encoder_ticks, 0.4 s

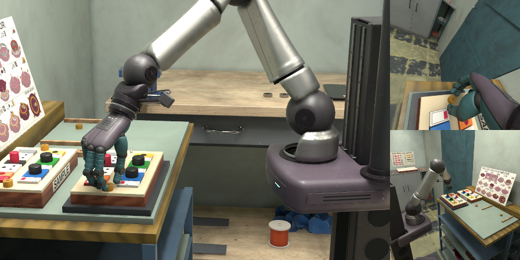R joints 30 33 58 103 -27 26 -8, 539 183 76, -1 -1 -100, 73 68 -1, 26, tips 15 27 124, 24 67 125, 7 67 125, -10 40 66, -21 39 59. Torso joints 623. Base. Camera 510 1387 547, -12 -95 -29, -99 12 0
2394,2426,2704,3220,1744,2339,1958,26,15,27,124,24,67,125,7,67,125,-10,40,66,-21,39,59,623,0,0,2048

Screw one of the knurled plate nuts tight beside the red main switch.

2481,2648,2891,3106,1736,2558,1566,21,16,33,123,24,65,125,7,64,125,-10,40,65,-22,39,59,623,0,0,2048
